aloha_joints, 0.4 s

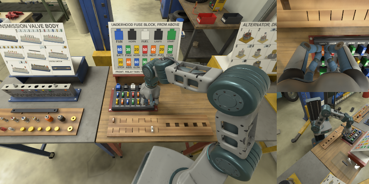R joints 20 -91 25 97 1 58 -5, 357 321 68, 1 0 -100, 28 96 0, 13, tips 0 -16 155, 16 0 155, 0 16 156, -15 0 156. Torso joints 574. Base. Head 29 54. Camera 2 197 676, 51 28 -81, 48 -88 0
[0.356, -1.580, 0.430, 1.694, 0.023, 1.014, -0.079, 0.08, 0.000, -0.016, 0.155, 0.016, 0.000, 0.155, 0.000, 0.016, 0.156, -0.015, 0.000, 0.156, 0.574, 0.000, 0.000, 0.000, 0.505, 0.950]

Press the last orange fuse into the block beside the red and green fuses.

[0.349, -1.571, 0.411, 1.688, 0.022, 1.045, -0.078, 0.18, 0.000, -0.025, 0.156, 0.025, 0.000, 0.156, 0.000, 0.025, 0.156, -0.026, 0.000, 0.157, 0.574, 0.000, 0.000, 0.000, 0.505, 0.950]
